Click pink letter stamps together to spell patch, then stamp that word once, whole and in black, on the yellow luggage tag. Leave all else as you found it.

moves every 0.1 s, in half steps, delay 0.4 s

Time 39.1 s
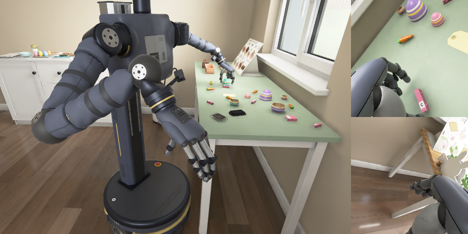C526 R507576348500600500581500441096t515488623i521606624m504606625r487607622l472604602e418566372 L592607609500600500411500545040t515491624i515415625m506457574r491460566l478461559e501525612

L498508500t500496500i500505500m500500501
Lt500496500i500505500
Lt500499500i500502500m500500499
Lt501493499i501507499m500500498r499499498l501500499
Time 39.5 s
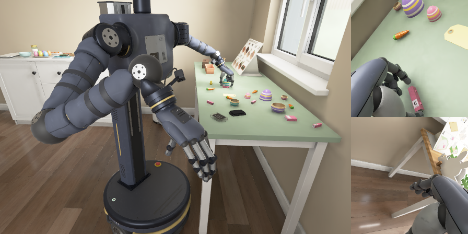C526 R507576348500600500581500441096t515488623i521606624m504606625r487607622l472604602e418566372 L592612609500600500411500545034t515488624i515419625m506456574r491460566l478461559e503528612

L500498500t501487498i501512498m500500497r500500497l501500497
L500484500t501486498i501513498m500500497
L500466500t501485497i501515497m500500497r500500497
L500440498m500500497r500500497l501500497
L502422492m500500497
